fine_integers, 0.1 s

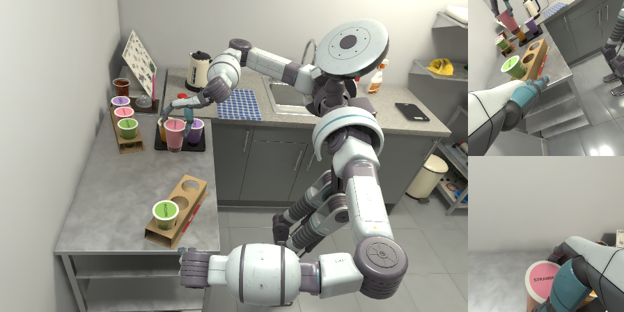R 684 9 1157, 22 28 -94, 92 -39 10, 79, tips 22 8 154, 29 109 154, 6 106 154. L 519 608 990, -4 13 -99, -33 93 14, 35, tips 73 -128 92, 37 -177 120, 6 -190 126. Base. Camera 502 1147 1978, -6 -77 -63, -99 -4 14
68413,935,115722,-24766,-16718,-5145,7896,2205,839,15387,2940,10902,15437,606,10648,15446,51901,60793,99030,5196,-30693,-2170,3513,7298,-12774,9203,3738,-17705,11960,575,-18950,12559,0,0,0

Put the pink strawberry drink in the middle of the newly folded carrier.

66748,6370,114558,-24736,-16745,-5141,6396,2379,2048,15386,2953,10025,15497,610,10592,15440,51867,60802,99018,5199,-30705,-2142,3556,7239,-12779,9163,3735,-17719,11944,590,-19015,12471,3,10,1
